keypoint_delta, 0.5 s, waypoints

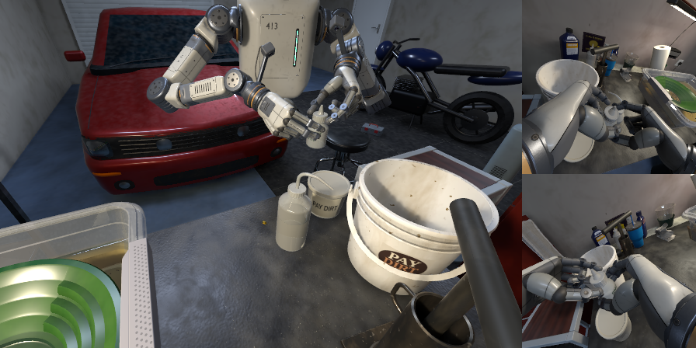R 131 228 516, 88 47 2, 4 -5 -100, 37, tips 14 20 124, 24 71 125, 6 73 125, -10 43 56, -22 42 51. L 142 197 518, -70 61 -38, -48 -1 88, 29, tips 15 -16 124, 15 -77 125, 6 -43 74, -10 -40 66, -21 -39 58. Camera 497, 1 58 82, 100 -2 0

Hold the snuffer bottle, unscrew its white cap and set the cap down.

R500500500501499484499501515t502522495i498490498m500489497r500500500l500500500 L460449463587572567565574568t500500500i500500500m500500500r500500500l500500501
